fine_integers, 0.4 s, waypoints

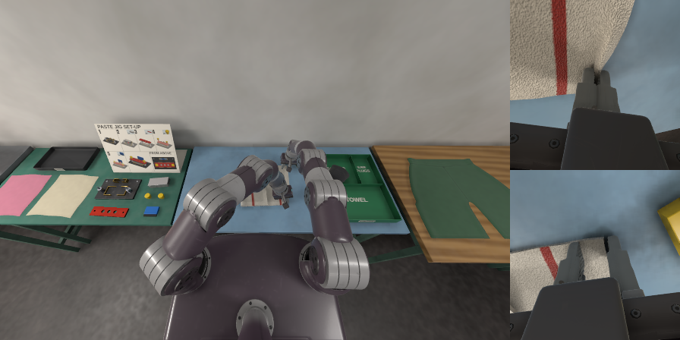R 628 -191 15, 15 7 -99, -2 -100 -7, 29. L 400 -171 22, 0 -34 -94, -2 -94 34, 4. Base. Head 0 56. Camera 14 -2 878, 56 0 -83, 0 -100 0
62824,-19101,1545,-30634,392,-2252,2865,39957,-17136,2234,27973,-289,-2,420,0,0,0,7,9709

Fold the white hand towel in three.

62824,-18323,1255,-30613,373,-2360,965,39987,-17160,2196,27955,-288,-17,0,-6,3,3,17,9723
